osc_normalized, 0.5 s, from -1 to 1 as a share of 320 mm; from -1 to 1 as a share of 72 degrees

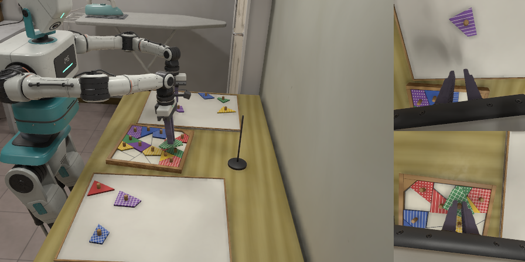R 561 -71 79, 11 -2 -99, -13 -99 0, 12. L 534 216 79, 2 -13 -99, 99 13 0, 24. Base. Camera 692 -1270 832, -2 86 -51, 100 5 4

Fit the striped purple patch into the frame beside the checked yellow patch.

[-0.008, 0.376, -0.028, -0.004, -0.002, 0.262, 1.00, 0.055, 0.330, -0.033, 0.000, 0.000, 0.000, 0.63, 0.000, 0.000, 0.000]
